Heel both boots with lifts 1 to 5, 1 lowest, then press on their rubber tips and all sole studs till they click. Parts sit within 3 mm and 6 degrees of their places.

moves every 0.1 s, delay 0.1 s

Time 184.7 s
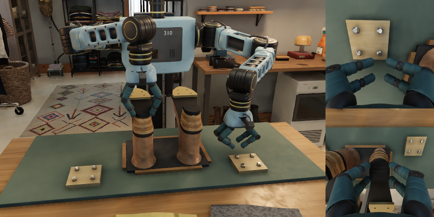C522 R485574438500600500401500487036t519474630i519526631m481528630r481471631e429532489 L558612449500600500401500487018t518517609i519483609m481483609r481517609e594547516

Rt500504499i500495499m500486497r500513497 L500506501
Rt500505499i500493499m500485496r500514497 L499504501
Rt500506499m500484496r500515497 L499503501
hold
hold
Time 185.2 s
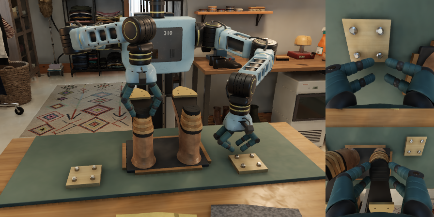C522 R485574438500600500401500487035t519474630i519526631m481528630r481471631e429532489 L557614449500600500401500487018t518517609i519483609m481483609r481517609e593549516

Rt500504499i500495499m500486497r500513497 L499500501500501500500
Rt500502500i500498500m500489498r500510498
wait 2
R499501501t500505499i500493498m500484496r500514497
R499503501t500514495i500480493m500472490r500526491
R499505501t500523491i500467485m500460481r500539482
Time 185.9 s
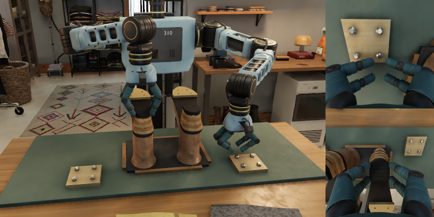C522 R485574438500600500401500487036t519474631i519526631m481528630r481471631e429532489 L557615449500600500401500488018t518517609i519483609m481483609r481517609e593549516

R499508501t500526489i500463482m500456476r500544477 L500499501
R499510501t499527488i500460478m500452471r500547473
R499512501t499530486i500456474m500449466r500550468
R499512501
Rt500530485i500455471m500450469r500549470
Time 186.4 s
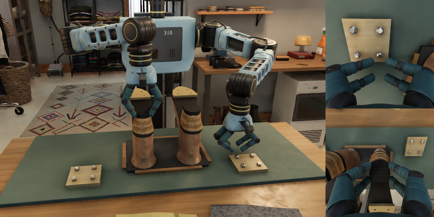C522 R485575438500600500401500487031t519477629i519524630m481527630r481472630e429533489 L558614449500600500401500488018t518517609i519483609m481483609r481517609e593549516

R499507501
R499503501
R499500501
R499498502
R499497502
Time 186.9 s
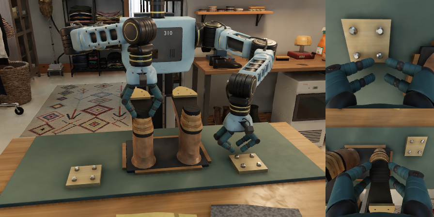C522 R485575438500600500401500487031t520477629i519524630m481527630r481473630e429533489 L558615449500600500401500488018t518517609i519483609m481483609r481517609e593549516

hold
hold
R498498502t499521491i500466483m500462482r500538482 L499503502
Rt500508498i500487497m500486497r500514497 L498507502
Rt500499500i500501500m500501500r500499500 L498511502
